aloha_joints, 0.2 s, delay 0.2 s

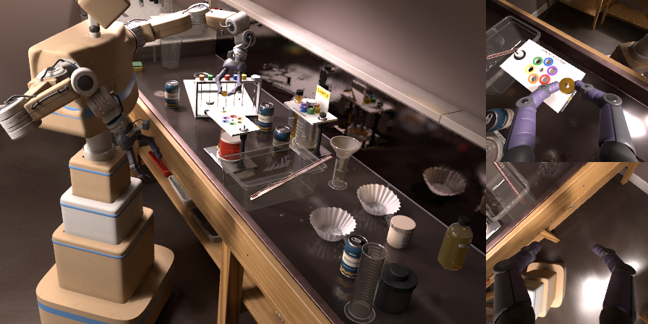R joints 102 81 -70 118 -84 4 -139, 415 -420 249, 54 17 -82, 3 -98 -18, 84, tips 0 -51 146, 0 50 146. L joints 110 40 -102 73 -67 54 129, 451 197 247, -10 -71 -70, -99 14 0, 19, tips 0 18 145, 0 -17 145. Torso joints 509. Base. Camera 970 -1658 1059, -19 84 -50, 96 26 7
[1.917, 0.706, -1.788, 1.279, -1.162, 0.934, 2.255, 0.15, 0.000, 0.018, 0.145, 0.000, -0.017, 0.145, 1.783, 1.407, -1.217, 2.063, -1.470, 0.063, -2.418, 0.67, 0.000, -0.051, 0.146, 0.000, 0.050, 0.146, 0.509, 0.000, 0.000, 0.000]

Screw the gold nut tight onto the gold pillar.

[1.845, 0.633, -1.746, 1.272, -1.117, 0.895, 2.271, 0.03, 0.000, -0.003, 0.136, 0.000, 0.012, 0.132, 1.783, 1.408, -1.217, 2.064, -1.469, 0.065, -2.418, 0.67, 0.000, -0.051, 0.146, 0.000, 0.050, 0.146, 0.509, 0.000, 0.000, 0.000]
